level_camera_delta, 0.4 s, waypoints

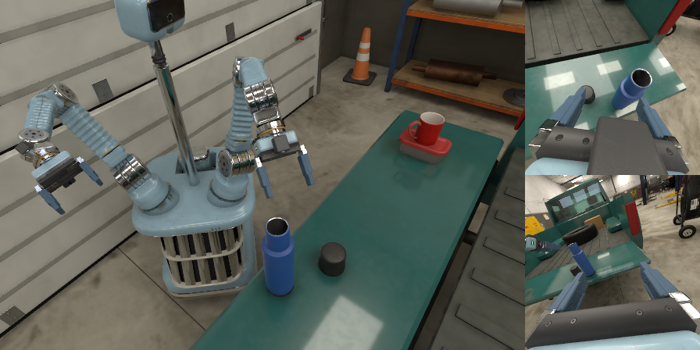R -479 536 536, 73 19 -66, -69 16 -71, 94. L 31 535 529, 26 66 -70, -94 -1 -35, 94. Camera 815, -4 68 73, 100 6 0

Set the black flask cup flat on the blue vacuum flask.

R629520434496475512500 L567618495507483502500
